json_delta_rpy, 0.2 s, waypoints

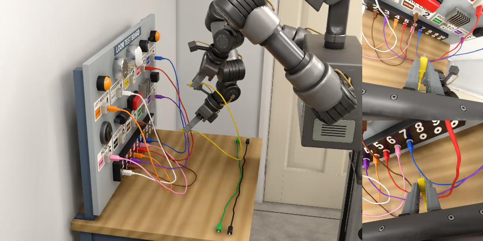R 519 -83 140, 67 11 -73, -3 -98 -17, 13. L 477 24 355, 52 -31 -80, -3 -94 34, 13. Base. Camera 255 1610 890, 16 -91 -39, -99 -17 0

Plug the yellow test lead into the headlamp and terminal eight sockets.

{"right": {"position": {"x": 69.1, "y": -5.5, "z": -5.2}, "rotation": {"roll": 0.3, "pitch": 0.1, "yaw": 0.0}, "grip": 0.00}, "left": {"position": {"x": 60.9, "y": -12.0, "z": -0.9}, "rotation": {"roll": -0.6, "pitch": -6.1, "yaw": 2.5}, "grip": 0.00}, "base": {"forward": 0.1, "left": 0.0, "turn_left": 0.0}}
